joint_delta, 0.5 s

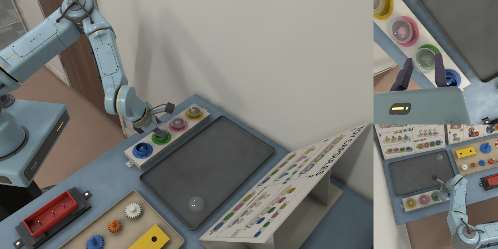R joints -57 68 -74 122 93 77 59, 576 98 71, 49 20 -84, 39 -92 1, 45. Torso joints 512. Base. Camera 755 -503 742, -11 69 -71, 99 15 -1

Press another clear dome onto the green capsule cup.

R501512508502516503492491 T501 B500500500
